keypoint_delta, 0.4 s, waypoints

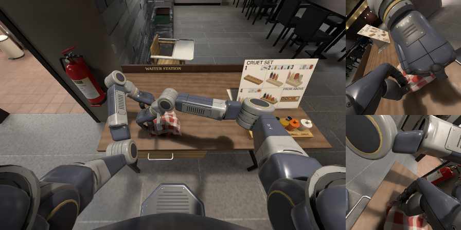R -130 556 312, 1 100 0, -100 1 7, 0, tips 15 34 125, 25 47 125, 7 49 126, -10 43 55, -22 42 51. L -131 555 419, 0 100 -1, -100 0 -7, 0, tips 19 -38 124, 22 -53 126, 8 -51 125, -10 -43 56, -22 -42 51. Base. Head 0 54. Camera 1452, 0 81 58, 100 0 0

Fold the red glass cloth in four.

R471530500498500500498500500t505538482i493485493m497483489r500500500l500500500 L470530499500500502500500502t501467484i497519491m497515491r500500500l501501500 B501500500
